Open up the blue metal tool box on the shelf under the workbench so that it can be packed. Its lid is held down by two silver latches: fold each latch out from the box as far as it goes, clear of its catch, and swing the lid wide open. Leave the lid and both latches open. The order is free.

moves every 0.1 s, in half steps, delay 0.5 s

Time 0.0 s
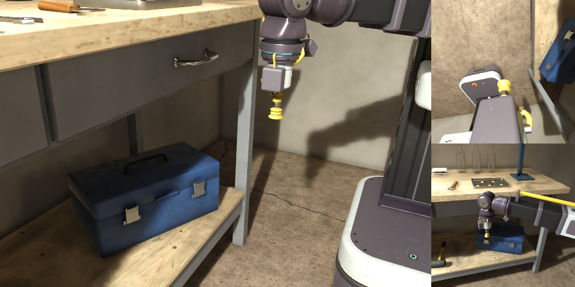C523 R528549400500600500411500545040e549503412

hold
R500504500
R500516500e500516500
R500532500e500532500
R500546500e500546500
R500556500e500556500
R500556500e500556500
R500552500e500552500
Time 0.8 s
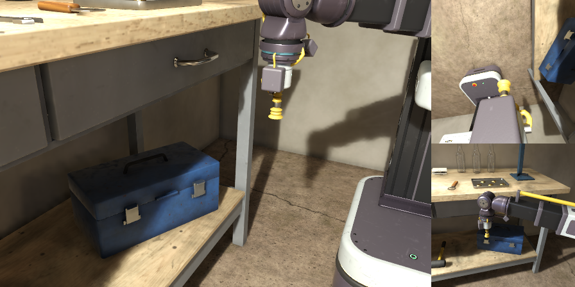C523 R528549400500600500411500545040e550503412

R500548500e500548500
R500548500e500548500
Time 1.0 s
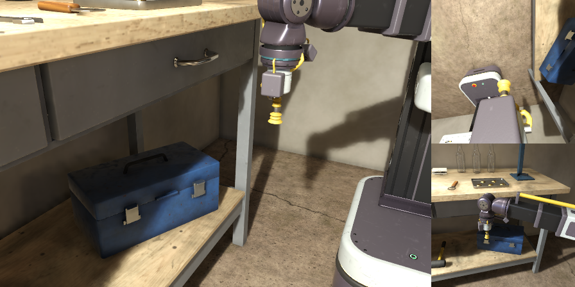C523 R528552400500600500411500545040e550506412

R500548500e500548500
R500546500e500548500
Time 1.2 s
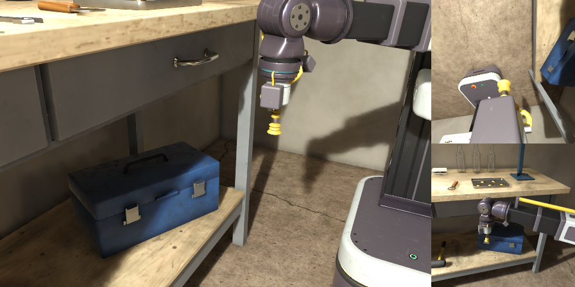C523 R528557400500600500411500545040e550511412

R500542500e500544500
R500530500e500532500
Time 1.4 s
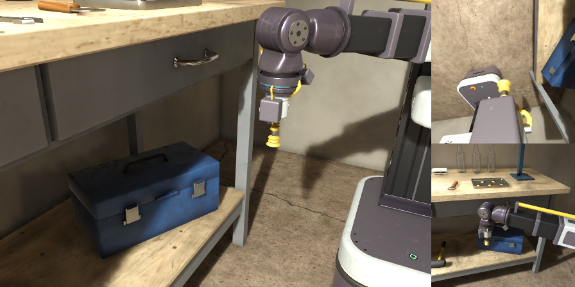C523 R528563400500600500411500545040e550516412

R500516500
hold
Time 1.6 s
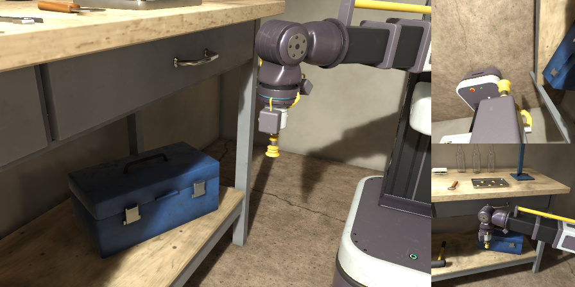C523 R528567400500600500411500545040e550521412

hold
hold
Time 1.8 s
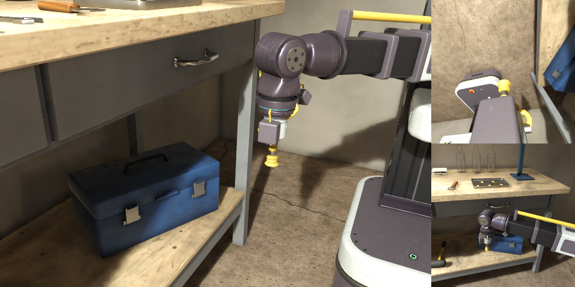C523 R528572400500600500411500545040e550526412

hold
R486510509504502507500
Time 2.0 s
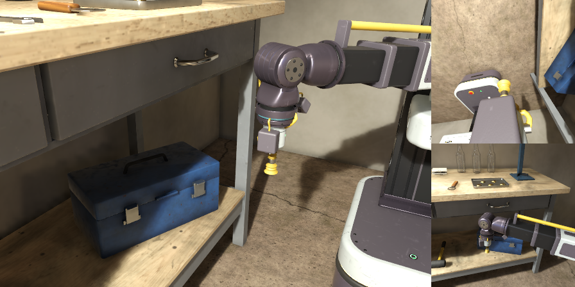C523 R528576400500600500411500545040e550529412

R471520519510504512500
R450534533516508521500
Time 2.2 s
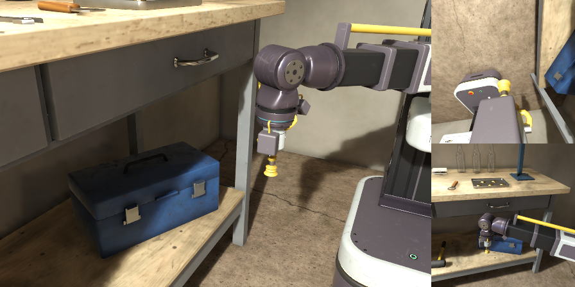C523 R528576400500600500411500545040e550530412

R438542543522510526500
R429548549526510530500
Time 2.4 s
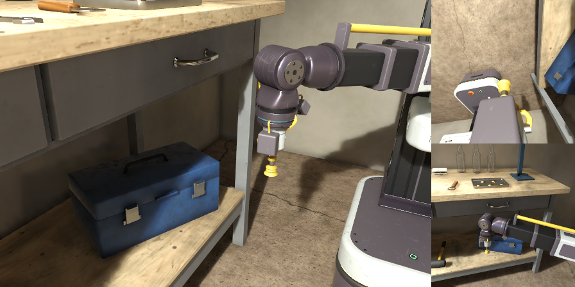C523 R528576400500600500411500545040e550530412

R427548549526510530500
R428548548525510532500
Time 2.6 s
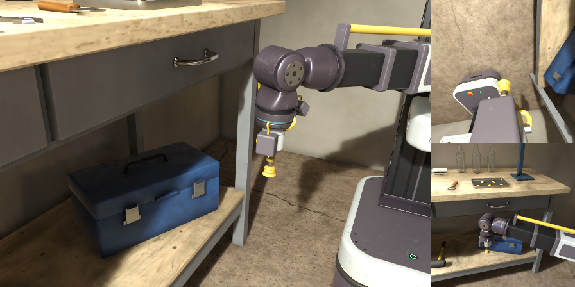C523 R526577401497600502411497546040e549530412

R427548549525510532500
R429546549525510532500
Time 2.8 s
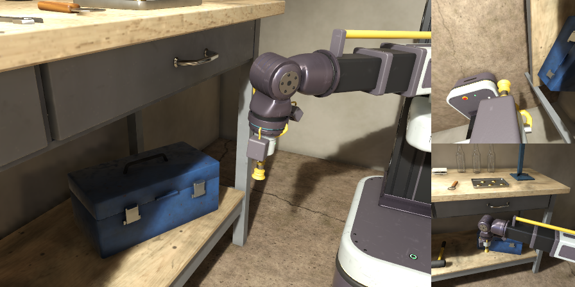C523 R521581404491599508413488548040e548533413

R428548551525510532500
R429546549525510532500
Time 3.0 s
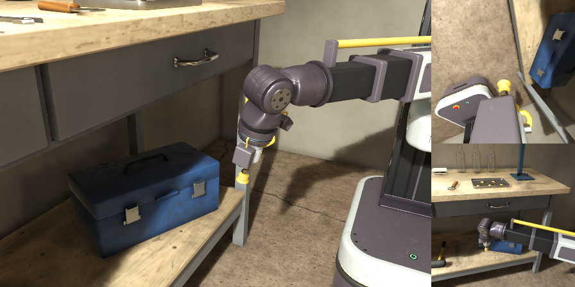C523 R514585409481597517417475549040e546538413

R428546548526510530500
R429546546526512530500
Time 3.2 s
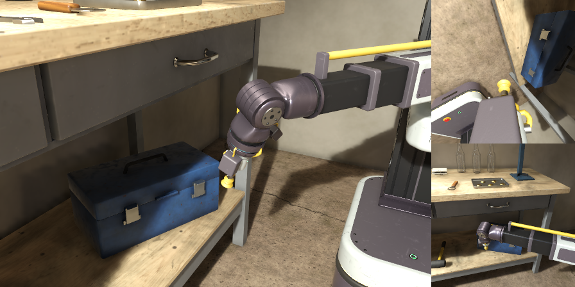C523 R507590414472592526422462549040e543543413

R428548548525512532500
R429548549525510532500
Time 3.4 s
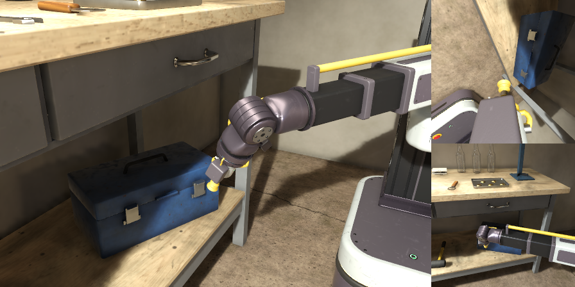C523 R500595419463586534428450548040e540550414

R429548549524510530500
R428548548526510530500
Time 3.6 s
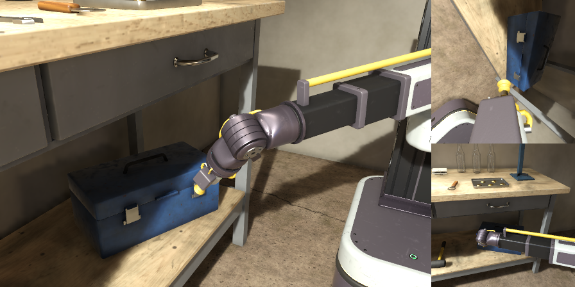C523 R493599424456579543436439546040e537557414

R428548548526510530500
R429548549525510532500
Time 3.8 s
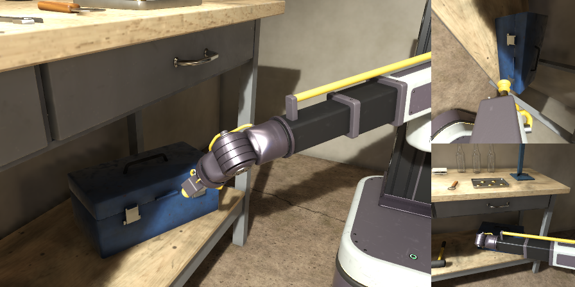C523 R486604428450570552444429542040e533564414

R431544548524510530500
R442536539519508523500
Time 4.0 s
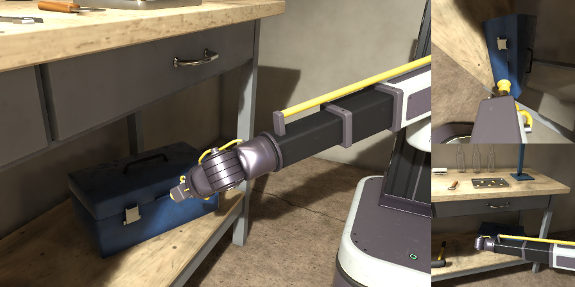C523 R479609433445559559454420538040e529572415

R460526528515506516500
R478514515509504511500
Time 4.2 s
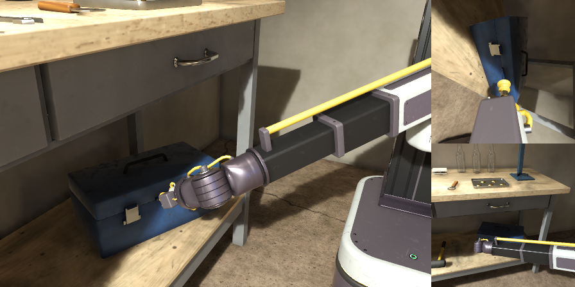C523 R472613438442548565464412532040e523581416

R490508507
R497502503
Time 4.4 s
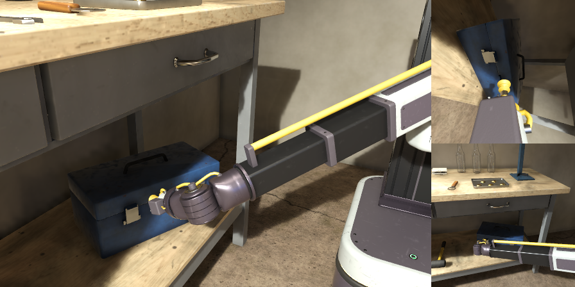C523 R465618443439536571474407526040e517591417

hold
hold
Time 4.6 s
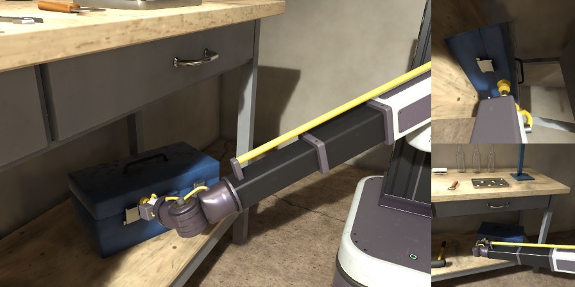C523 R459622446439527574482404520040e511599419

R480512522
R460522545
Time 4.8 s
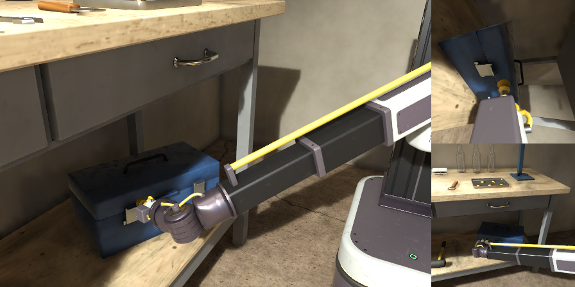C523 R457623447439523576486403518040e509603419

R456526552
R466520542
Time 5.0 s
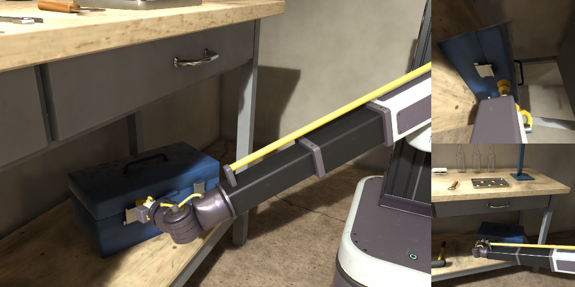C523 R457623448439523576486403518040e508603419

R480518528
R488518516
R497516503
